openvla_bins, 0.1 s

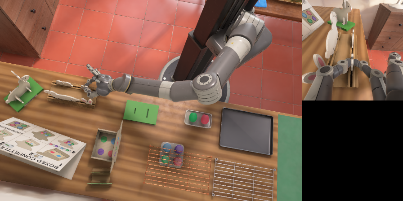R -345 -75 1320, -84 1 54, 17 -94 29, 0, tips 0 -13 175, 30 111 168, 0 9 177, -30 111 168. Base. Camera 1315, 6 -29 -96

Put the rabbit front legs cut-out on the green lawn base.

128 127 124 128 128 128 0 128 128 128 128 128 129 128 128 128 128 128 129 128 128 128
